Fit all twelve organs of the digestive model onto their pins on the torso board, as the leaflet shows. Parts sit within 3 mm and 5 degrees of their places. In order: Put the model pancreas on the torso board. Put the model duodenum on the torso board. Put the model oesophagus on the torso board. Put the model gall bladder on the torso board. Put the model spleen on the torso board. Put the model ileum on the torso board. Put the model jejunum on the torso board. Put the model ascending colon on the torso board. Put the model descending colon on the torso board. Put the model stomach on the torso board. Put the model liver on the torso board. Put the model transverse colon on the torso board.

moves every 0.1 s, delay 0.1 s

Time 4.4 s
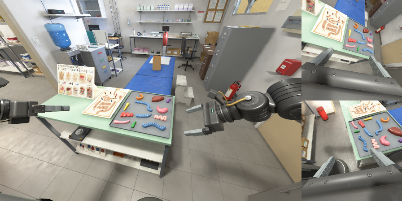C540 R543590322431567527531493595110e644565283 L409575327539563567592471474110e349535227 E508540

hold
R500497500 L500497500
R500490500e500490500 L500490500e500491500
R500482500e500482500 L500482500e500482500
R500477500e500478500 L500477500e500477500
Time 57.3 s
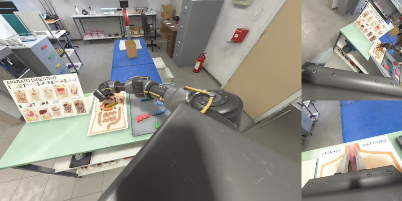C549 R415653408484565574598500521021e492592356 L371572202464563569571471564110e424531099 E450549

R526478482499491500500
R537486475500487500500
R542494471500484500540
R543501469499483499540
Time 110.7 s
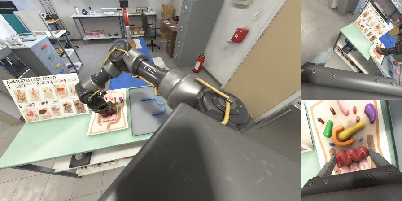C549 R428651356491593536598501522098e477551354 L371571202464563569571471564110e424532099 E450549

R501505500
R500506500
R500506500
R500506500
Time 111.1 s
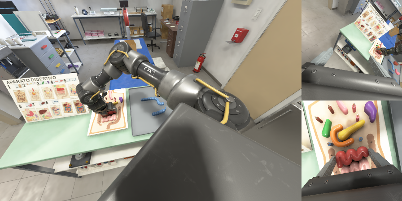C549 R428653356492593536598501521098e477552353 L371571202464563569571471564110e424532099 E450549

R500505500
R501505500
R501505500
R500506500
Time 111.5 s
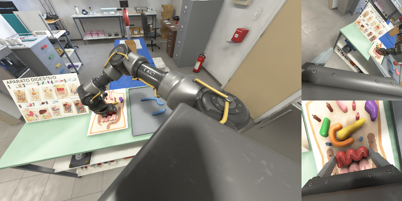C549 R428655357492593537598501521098e476554353 L371571202464563569571471564110e424532099 E450549

R500505499
hold
hold
R500500500500500500500
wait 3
R500500500500500500510
R500500500500500500506
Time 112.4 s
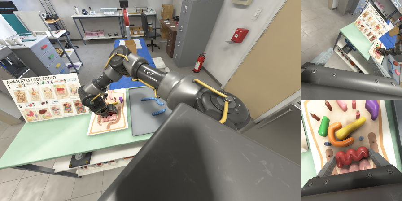C549 R428657357492593537598501521098e476555353 L371571202464563569571471564110e424532099 E450549

hold
hold
hold
hold
R501489500
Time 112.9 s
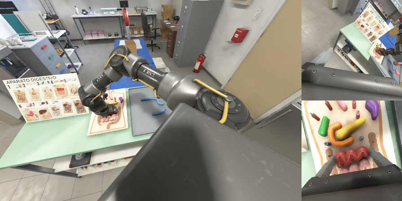C549 R428657357492593537598501521104e476555353 L371571202464563569571471564110e424532099 E450549

R503478500499499500500
R511473500501494500500
R521476501502488501500
R528485502503484501500
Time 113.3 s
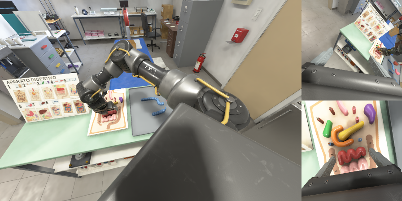C549 R430649356490593537597501524104e479549355 L371571202464563569571471564110e424532099 E450549

R532495502504482501460
R533500502504481501460
R532500502503480502460e539505525
R531499501503481502500e546508525
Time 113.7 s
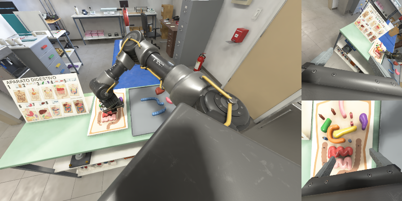C549 R442646357479590538588500548103e491545364 L371571202464563569571471564110e424532099 E450549

R532500501503481503460
R533500501503481503468
R533500500503481503500e562515521
R532500500503481503500e572522519
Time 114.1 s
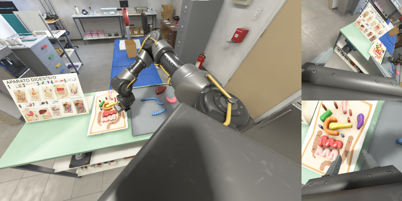C549 R455645357466588534571500571064e511548374 L371571202464563569571471564110e424532099 E450549

R533500500502481503500
R532500500502481504500
R532499500502480504500
R533499499502480504500
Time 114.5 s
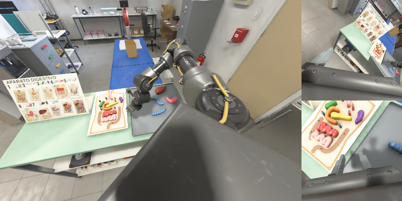C549 R469645357454585526549500587042e542556379 L371571202464563569571471564110e424532099 E450549

R532499499501480505500
R532499499501480505500
R533499499501480505500
R533499498500480505500
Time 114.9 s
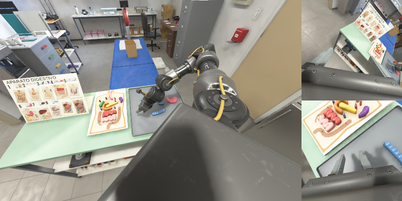C549 R483645357443581513523500597042e574560373 L371571202464563569571471564110e424532099 E450549

R533499498500480505500
R533499498500481504500
R532500499500482504500
R528503499499484504500
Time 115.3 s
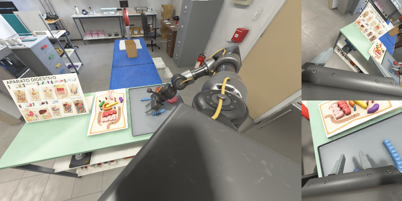C549 R497644356437577497495500600042e595558363 L371571202464563569571471564110e424532099 E450549

R522506499499487503500
R514510499499491501500
R509512500500495500500
R504509500500498500500
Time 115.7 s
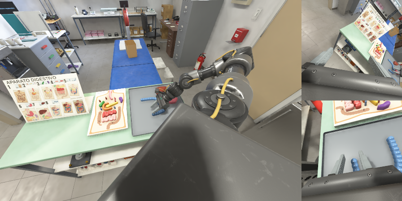C549 R506647356435574484476500597042e601557358 L371571202464563569571471564110e424532099 E450549

hold
hold
R500499500500500500500
R500501500
R500508500
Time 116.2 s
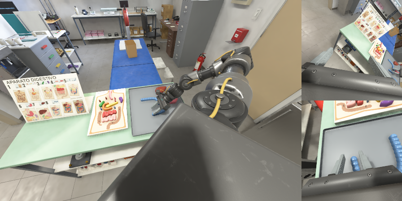C549 R507649356435574483474500597042e601558359 L371571202464563569571471564110e424532099 E450549

R501516500
R501520500
R500520500
R500515500
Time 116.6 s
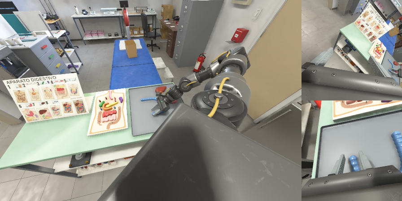C549 R508654356435574482474500596042e598559361 L371571202464563569571471564110e424532099 E450549

R500510499
R500505499
hold
hold
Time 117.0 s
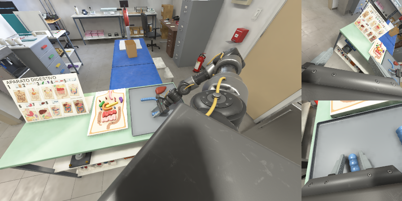C549 R507659356435574482474500596042e595561363 L371571202464563569571471564110e424532099 E450549

R500500500500500500460
R500500500500500500460
R500500500500500500460
R500500500500500500468
hold
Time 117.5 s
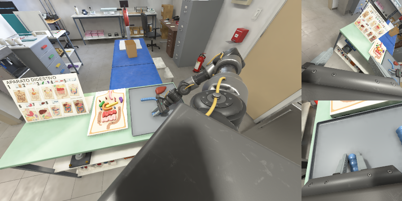C549 R507659356435574482474500596025e595561363 L371571202464563569571471564110e424532099 E450549

hold
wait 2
R500488500
R498476500
R488468501500505500500
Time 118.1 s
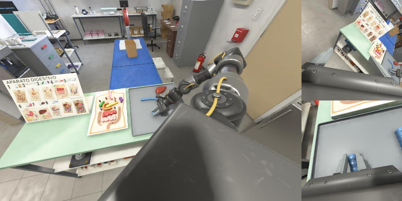C549 R507656356435574483474500597024e596560362 L371571202464563569571471564110e424532098 E450549

R476467502500511500500
R466477502500516500500
R461489503500518500500
R459497503500520501500
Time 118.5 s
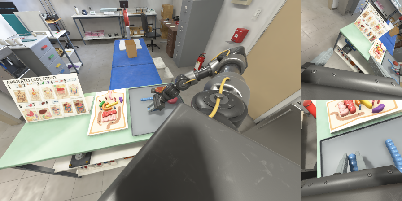C549 R497645357434574494491500600024e597558362 L371571203464563569571471564110e424532099 E450549

R460499503500520500500
R461500502500520500500
R460500502500520500500e449510522
R460500502500520500500e444508521
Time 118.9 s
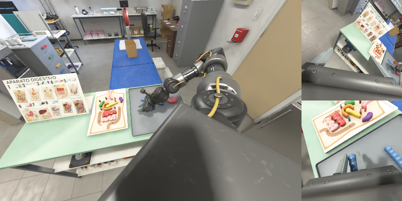C549 R480645358434574513519501598024e582563370 L371571202464563569571471564110e424532099 E450549

R461500503500519499500e439506518
R461501502501519499500e429503515
R462500502501520500500e419495511
R463500502500519500500e414490504
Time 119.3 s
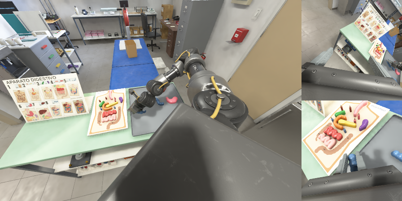C549 R464645358440574530546500589024e556566377 L371571202464563569571471564110e424532099 E450549

R463500503500519499500e407490495
R464500503500519499500e404488485
R463499503501520499500e404490475
R463500504501521498500e413493469
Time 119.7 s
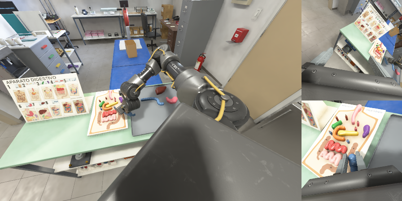C549 R448645359450574545568501574024e520562376 L371571202464563569571471564110e424532099 E450549

R464500502500521498500e423489463
R465500502500521499500e431483459
R464499502501520499500e437481457
R464500502501520499500e445486455
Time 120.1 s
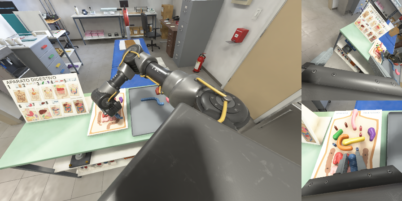C549 R432645360465574557586501551024e488557362 L371571202464563569571471564110e424532099 E450549

R464500501500520499500e454494457
R465499501500520500500e463504459
R466500501500519500500e468511459
R472504500500516500500
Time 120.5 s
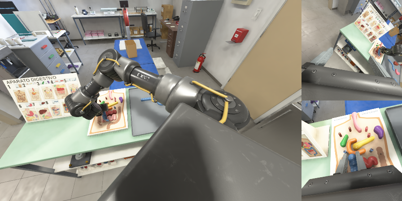C549 R417645361483574565597500525024e468555344 L371571202464563569571471564110e424532099 E450549

R478507499500512500500
R488511499500507500500
R496512500
R501509501
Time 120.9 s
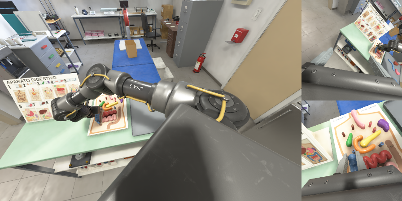C549 R409649360494574567600500509024e459562330 L371572203464563569571471564110e424532099 E450549

R501504501
hold
hold
hold
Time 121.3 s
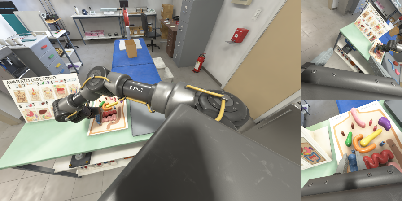C549 R408650360494574567600500510024e459564329 L371571202464563569571471564110e424532099 E450549

R501502501499500500500
R501504501
R500506501499500499500
R500506501
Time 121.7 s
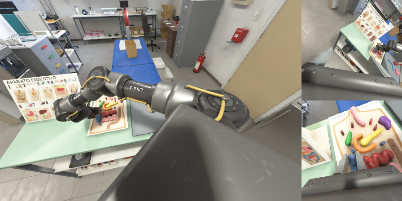C549 R409651361494575566600500510024e459564330 L371571202464563569571471564110e424532099 E450549

R500505500
R500505500
R500506500
R500506500
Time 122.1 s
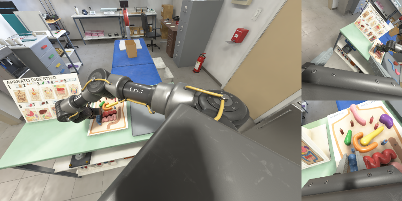C549 R409654361494575566600499510024e459566329 L371572202464563569571471564110e424532099 E450549

R500506500
R500505500
R501504500
hold
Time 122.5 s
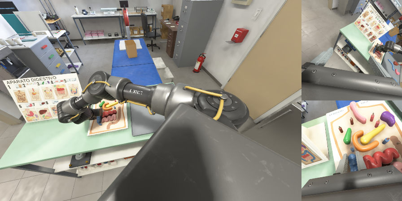C549 R408656361494575566600499510024e459568328 L371571202464563569571471564110e424532099 E450549

hold
R500502500
hold
R500500500500500500500
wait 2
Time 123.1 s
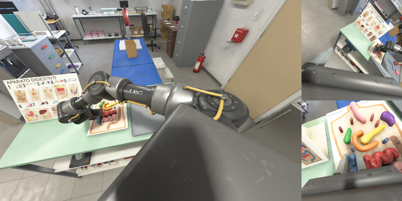C549 R408656361494574566600500510024e459568328 L371571202464563569571471564110e424532099 E450549

hold
R500500501500500500510
R500500501500500500506
hold
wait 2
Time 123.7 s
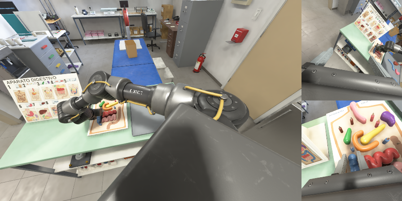C549 R408656361494575566600499510030e459568328 L371571202464563569571471564110e424532099 E450549

hold
R501490499
R503480500499499500500
R512473503498495500500
R524474505497490499500
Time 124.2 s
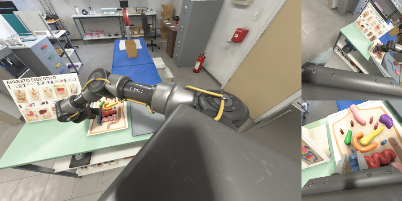C549 R409652361494575566599500510030e460565330 L371572202464563569571471564110e424532099 E450549

R535483508496486499500
R542494509495483499509
R545501509495482498500
R544502508495482498500
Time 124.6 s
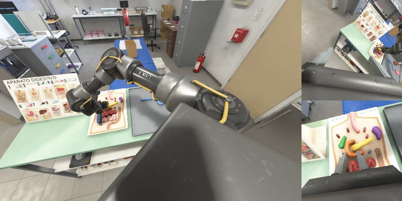C549 R422645363482578560596500529034e472553349 L371571202464563569571471564110e424532099 E450549

R544502507494483498500e552486540
R545502507494482497500e559491539
R546501508495482497500e569501538
R546501508495482497500e575507534
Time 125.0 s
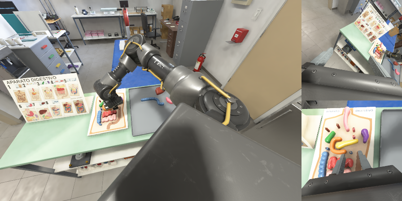C549 R440645367471583548585499552039e495548367 L371572202464563569571471564110e424532099 E450549

R547502509495482496500
R545501508496482496500
R545501507496482496500
R544500507496482496500
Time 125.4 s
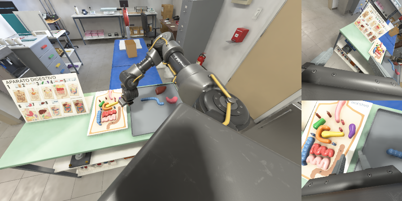C549 R459645370465587534569499572039e525550378 L371571202464563569571471564110e424532098 E450549

R546500508497482496500e574508500
R546501508497482496500e570510495
R547502508497482495500e562506491
R547501508497482495500e556502488
